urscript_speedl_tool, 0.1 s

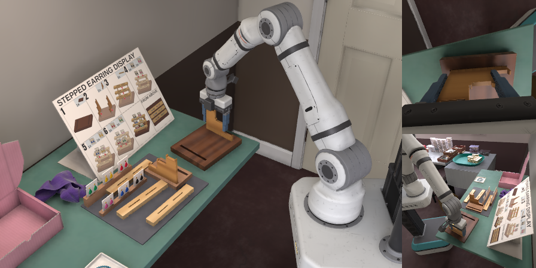R 46 1048 1452, 0 100 0, 74 0 -67, 79. Base. Camera 1111, 0 60 80, 100 1 0

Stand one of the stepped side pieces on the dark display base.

speedl(in_tool([0.000, 0.000, 0.000, 0.00, 0.00, 0.00]), a=5)
rq_move(43)
set_base([0.000, 0.000, 0.00])
